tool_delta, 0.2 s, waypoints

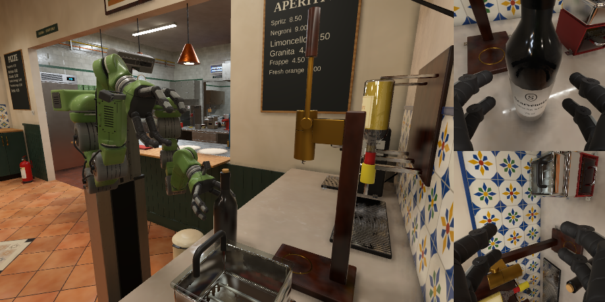R -132 47 516, 68 52 -51, -44 85 27, 75, tips 18 -46 147, 18 45 146, -18 45 146, -18 -45 146. L -26 325 692, 53 49 -70, -80 0 -61, 91, tips 18 55 146, 18 -52 146, -18 -52 146, -18 52 146. Camera 474, 0 20 98, 100 0 0

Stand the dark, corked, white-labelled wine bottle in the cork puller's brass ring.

R483479491510501484501t500500500i500500500m500500500r500500500 L503502526500500500491t500496500i500506500m500506500r500494500
